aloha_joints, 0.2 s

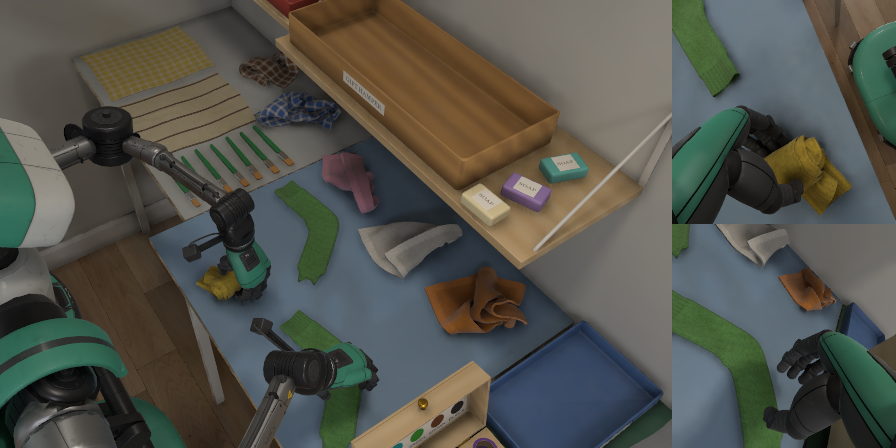R joints 68 96 -61 130 67 -52 37, 463 -326 83, 0 0 -100, 99 11 0, 42, tips 15 18 124, 21 75 125, 4 76 125, -13 76 122, -27 78 109. L joints 91 23 -86 100 79 -88 0, 434 10 29, -12 54 -83, -19 81 56, 40, tips 15 -21 124, 21 -76 125, 4 -77 125, -12 -74 121, -27 -76 109. Torso joints 171. Base. Camera 144 -751 1092, 39 54 -75, 82 -58 1
[1.592, 0.393, -1.505, 1.740, 1.384, -1.534, -0.007, 0.42, 0.015, -0.021, 0.124, 0.021, -0.076, 0.125, 0.004, -0.077, 0.125, -0.012, -0.074, 0.121, -0.027, -0.076, 0.109, 1.184, 1.676, -1.065, 2.271, 1.174, -0.909, 0.650, 0.44, 0.015, 0.018, 0.124, 0.021, 0.075, 0.125, 0.004, 0.076, 0.125, -0.013, 0.076, 0.122, -0.027, 0.078, 0.109, 0.171, 0.000, 0.000, 0.000]

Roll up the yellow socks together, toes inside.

[1.607, 0.355, -1.523, 1.700, 1.394, -1.585, -0.006, 0.34, 0.015, -0.026, 0.123, 0.021, -0.072, 0.124, 0.004, -0.074, 0.124, -0.012, -0.070, 0.121, -0.027, -0.072, 0.109, 1.184, 1.676, -1.065, 2.271, 1.174, -0.909, 0.649, 0.44, 0.015, 0.018, 0.124, 0.021, 0.076, 0.125, 0.004, 0.075, 0.125, -0.013, 0.076, 0.122, -0.028, 0.078, 0.109, 0.171, 0.000, 0.000, 0.000]
